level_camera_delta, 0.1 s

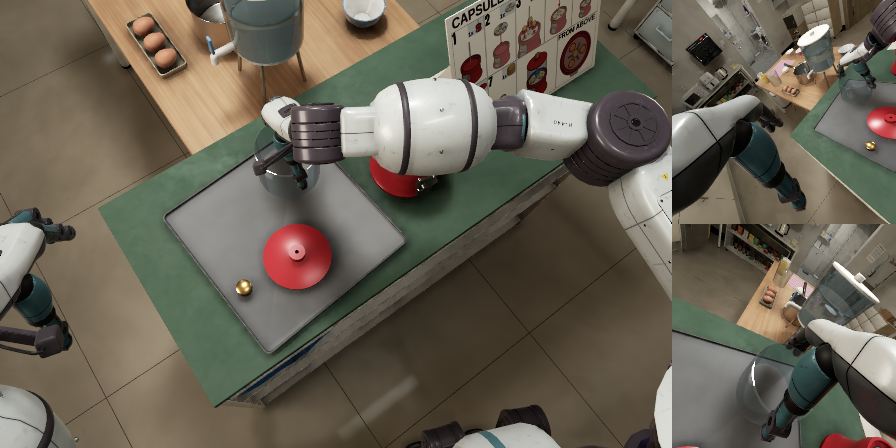R -70 865 487, 1 100 0, -41 0 91, 119, tips 21 -21 149, 30 134 152, 6 130 154. L -335 636 156, 0 100 0, 21 0 -98, 119, tips 21 14 152, 30 -130 154, 6 -130 154. Camera 962, 3 93 36, 100 -3 0

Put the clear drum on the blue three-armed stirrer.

R500501500500500500500t500500499i500499500m500495500 L500500500
